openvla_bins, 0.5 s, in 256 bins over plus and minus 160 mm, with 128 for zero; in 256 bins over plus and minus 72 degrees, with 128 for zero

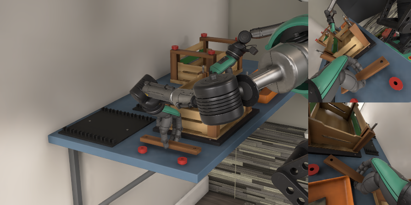R 254 -41 1956, 4 94 34, -93 15 -33, 25, tips 15 27 124, 23 67 125, 6 67 125, -10 41 61, -21 39 56. L 48 116 1524, 2 93 35, -55 31 -77, 25, tips 15 -25 124, 24 -65 125, 6 -65 125, -9 -40 62, -21 -40 56. Base. Camera 667, -3 -94 -35

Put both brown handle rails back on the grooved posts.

126 94 105 128 128 128 26 128 128 128 128 128 128 128 128 128 128 128 126 128 128 127 127 47 101 127 127 128 26 128 128 128 128 129 128 128 128 128 128 128 126 128 127 126 128 128 128
